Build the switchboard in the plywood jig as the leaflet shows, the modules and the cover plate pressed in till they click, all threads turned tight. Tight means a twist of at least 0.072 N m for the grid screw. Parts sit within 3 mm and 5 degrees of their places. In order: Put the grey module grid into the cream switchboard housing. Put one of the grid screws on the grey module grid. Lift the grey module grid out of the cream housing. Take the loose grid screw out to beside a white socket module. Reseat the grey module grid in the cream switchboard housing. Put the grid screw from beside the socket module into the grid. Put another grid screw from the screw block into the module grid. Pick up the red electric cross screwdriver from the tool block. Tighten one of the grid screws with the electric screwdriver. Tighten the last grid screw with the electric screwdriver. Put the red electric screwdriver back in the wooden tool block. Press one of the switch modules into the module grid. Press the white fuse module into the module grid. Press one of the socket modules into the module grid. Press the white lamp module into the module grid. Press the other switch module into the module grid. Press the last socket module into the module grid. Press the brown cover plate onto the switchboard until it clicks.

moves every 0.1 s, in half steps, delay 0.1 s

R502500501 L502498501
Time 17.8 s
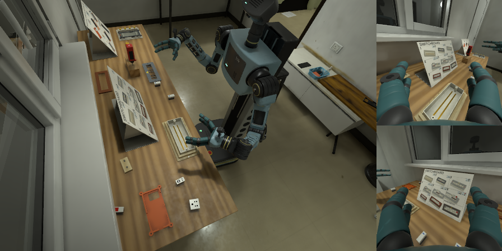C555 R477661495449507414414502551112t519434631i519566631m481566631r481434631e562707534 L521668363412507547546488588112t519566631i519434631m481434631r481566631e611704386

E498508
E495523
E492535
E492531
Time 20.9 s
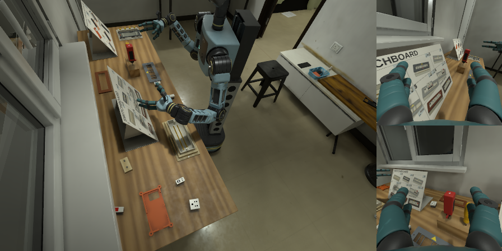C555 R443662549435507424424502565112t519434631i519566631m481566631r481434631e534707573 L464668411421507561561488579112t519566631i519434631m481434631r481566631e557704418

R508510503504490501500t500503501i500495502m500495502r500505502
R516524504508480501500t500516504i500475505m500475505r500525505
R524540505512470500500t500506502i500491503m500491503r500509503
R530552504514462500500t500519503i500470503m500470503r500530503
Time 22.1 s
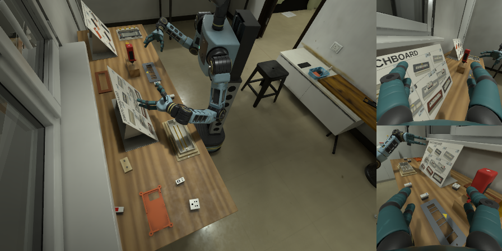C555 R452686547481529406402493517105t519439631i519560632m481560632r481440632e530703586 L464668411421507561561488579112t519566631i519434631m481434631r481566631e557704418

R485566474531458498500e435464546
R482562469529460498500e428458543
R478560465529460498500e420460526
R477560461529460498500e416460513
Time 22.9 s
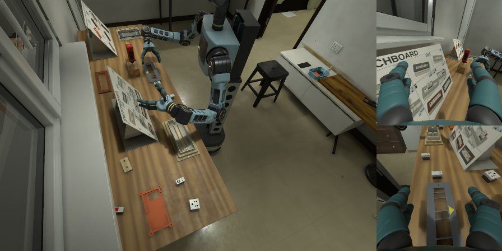C555 R447710536526556422405498468108t519438631i519562631m481562631r481438631e507692594 L464668411421507561560488579112t519566631i519434631m481434631r481566631e557704418

R501548492
hold
hold
R500502500
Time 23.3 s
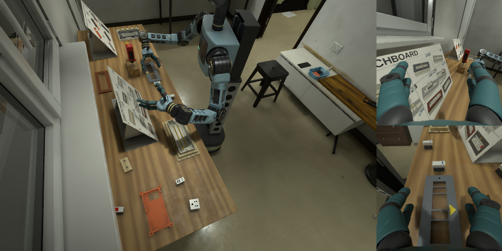C555 R447719533531560426408500462108t519438631i519562631m481562631r481438631e504692591 L464668411421507561561488579112t519566631i519434631m481434631r481566631e557704418

hold
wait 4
R504498501
hold
hold
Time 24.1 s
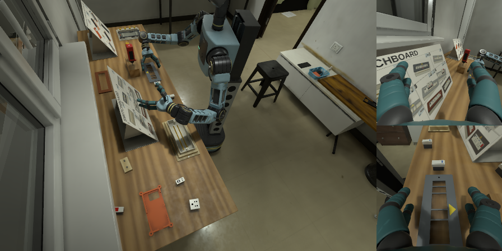C555 R447719533530561426408500462108t519438631i519562631m481562631r481438631e504692591 L464668411421507561561488579112t519566631i519434631m481434631r481566631e557704418

R502498500
hold
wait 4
R500516500
R500532498500498500500
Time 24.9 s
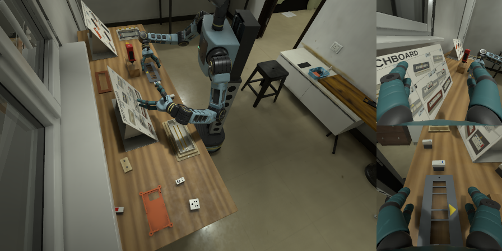C555 R447719533530561426408500462108t519438631i519562631m481562631r481438631e504692591 L464668411421507561561488579112t519566631i519434631m481434631r481566631e557704418

R500542498
R500540498
R502526500
R502514500
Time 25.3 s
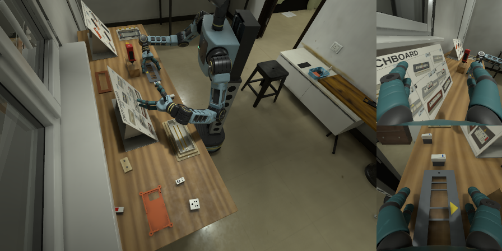C555 R447726533531560427408500461108t519438631i519562631m481562631r481438631e504693590 L464668411421507561561488579112t519566631i519434631m481434631r481566631e557704418

hold
hold
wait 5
Rt500512500i500488500m500488500r500512500
hold
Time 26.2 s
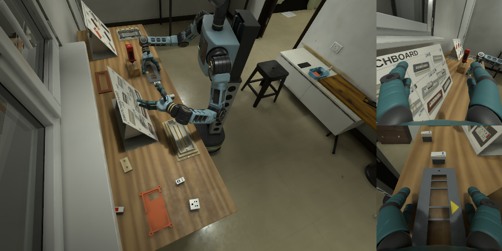C555 R447727533531560427408500461108t519438631i519562631m481562631r481438631e504693590 L464668411421507561561488579112t519566631i519434631m481434631r481566631e557704418

Rt500512500i500489500m500489500r500511500
Rt500501500i500499500m500500499r500500499
Rt500507501i500488501m500487501r500513501
Rt500521500i500467499m500465499r500535499
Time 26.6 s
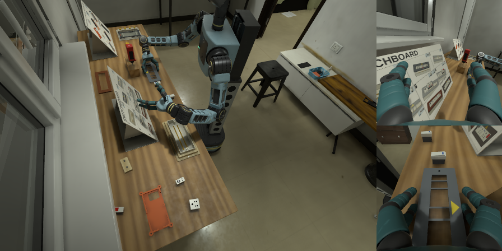C555 R447727533531561427408500461084t519450631i519550631m481552631r481448631e504693590 L464668411421507561561488579112t519566631i519434631m481434631r481566631e557704418

Rt500535495i500447488m500445489r500555489
Rt500532494i500451485m500442486r500558486
R502490500t500485500i500521500m500495500r500505500
R502474500m500494499r500506499
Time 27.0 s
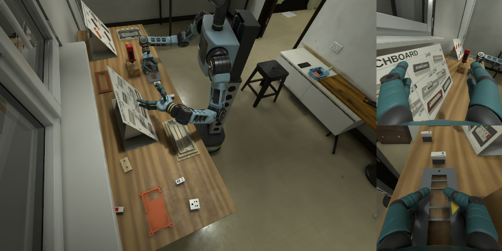C555 R447727533531560427408500461011t519480628i519507626m481550632r481450632e504693590 L464668411421507561561488579112t519566631i519434631m481434631r481566631e557704418

R503450504500502500500
R504424513502506500500i500521500m500491499r500509499
R511402508502516502500m500490500r500510500
R519390492503528504500m500489500r500511500
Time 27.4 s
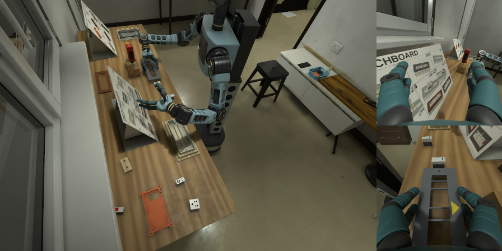C555 R447720533530561427407500462072t519455631i519543632m481552630r481449630e505692591 L464668411421507561561488579112t519566631i519434631m481434631r481566631e557704418

R529396462505538507500m500488501r500512501
R536416428509542507500m500487501r500513501
R537436402513542510500m500486501r500514501
R535448392517538510500m500485501r500515501
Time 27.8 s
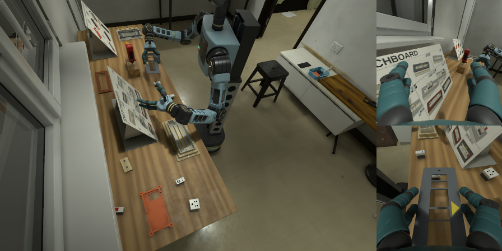C555 R450704529514565425402498480076t519454631i519546631m481551630r481449630e510692596 L464668411421507562561488579112t519566631i519434631m481434631r481566631e557704418

R529458401517534510500m500484501r500516501
R525468421515528510500m500483501r500517501
R517480448509520507500m500482501r500518501
Rm500481501r500519501
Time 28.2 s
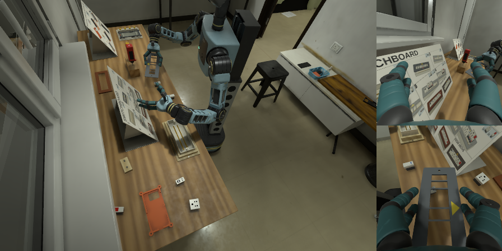C555 R454697513495573432400493499076t519454631i519546631m481551630r481449630e509693593 L464668411421507561561488579112t519566631i519434631m481434631r481566631e557704418

R506494489502504502500m500480501r500520501
Rm500479501
Rm500478501r500521501
Rr500522501
